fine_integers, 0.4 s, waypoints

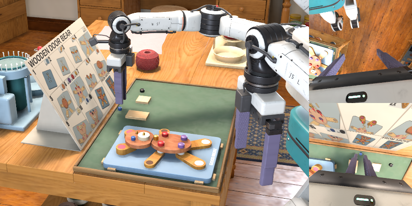R 530 -492 854, 0 0 -100, -44 -90 0, 25. L 357 178 1021, 0 0 -100, 0 100 0, 128. Camera 750 1000 1601, -19 -87 -45, -98 21 1
53010,-49184,85379,30589,-7083,12,2456,35712,17820,102054,15,-31411,-3,12800

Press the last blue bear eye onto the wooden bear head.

52960,-49187,84825,30537,-7135,70,2456,35697,17844,102039,16,-31406,-3,12800
